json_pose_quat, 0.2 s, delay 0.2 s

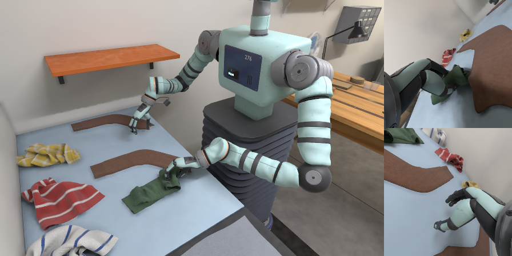R 414 -230 857, 1 0 -100, 98 18 1, 53, tips 12 6 104, 18 72 105, 4 72 105. L 426 65 817, 43 -17 -88, -82 33 -47, 13, tips 14 -30 103, 18 -55 105, 3 -56 105. Base. Camera 727 594 1414, -49 -69 -53, -83 56 3
{"right": {"position": [0.414, -0.230, 0.857], "rotation": [0.004, 0.642, 0.767, 0.001], "gripper": 0.053, "thumb": [0.012, 0.006, 0.104], "index": [0.018, 0.072, 0.105], "middle": [0.004, 0.072, 0.105]}, "left": {"position": [0.426, 0.065, 0.817], "rotation": [0.135, -0.545, 0.803, -0.199], "gripper": 0.013, "thumb": [0.014, -0.030, 0.103], "index": [0.018, -0.055, 0.105], "middle": [0.003, -0.056, 0.105]}, "base": [0.000, 0.000, 0.000]}

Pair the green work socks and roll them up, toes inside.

{"left": {"position": [0.420, 0.072, 0.822], "rotation": [0.098, -0.560, 0.810, -0.144], "gripper": 0.000, "thumb": [0.014, -0.037, 0.101], "index": [0.018, -0.048, 0.103], "middle": [0.004, -0.051, 0.103]}}
